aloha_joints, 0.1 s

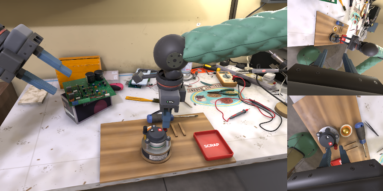R joints 124 49 -121 117 107 -76 4, 679 -219 881, 0 0 -100, 84 -54 0, 26. L joints 111 38 -100 92 -34 70 26, 773 31 1042, -26 -66 -71, -25 -66 71, 50. Torso joints 453. Camera 342 65 1261, 71 -43 -56, -52 -86 1
[1.944, 0.664, -1.740, 1.612, -0.592, 1.224, 0.453, 0.46, 2.161, 0.847, -2.109, 2.045, 1.873, -1.334, 0.061, 0.24, 0.453]

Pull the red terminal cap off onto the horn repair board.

[1.944, 0.664, -1.740, 1.612, -0.593, 1.224, 0.452, 0.46, 2.157, 0.848, -2.110, 2.047, 1.868, -1.331, 0.063, 0.24, 0.453]
